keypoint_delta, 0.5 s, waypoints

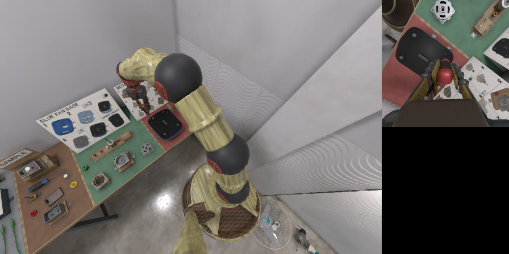R -293 655 511, -1 100 0, -99 -1 15, 28. Camera 1704, 0 87 50, 100 0 0

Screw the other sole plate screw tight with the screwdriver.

R497504499462500489540501511
